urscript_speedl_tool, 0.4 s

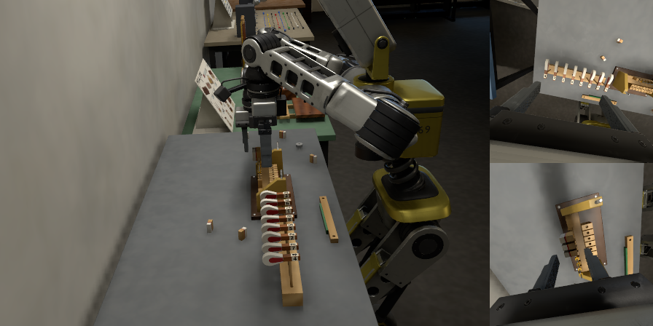R 0 580 1304, 0 100 0, 100 0 -3, 48. L 19 419 930, 0 100 0, 1 0 100, 110. Base. Camera 1522, -3 43 90, 100 6 0

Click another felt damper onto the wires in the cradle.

speedl(in_tool([0.168, 0.031, -0.008, -0.01, 0.00, 1.33]), a=5) # right
rq_move(144) # right
speedl(in_tool([0.000, 0.000, 0.000, 0.00, 0.00, 0.00]), a=5) # left
rq_move(0) # left
set_base([0.000, 0.000, 0.000])
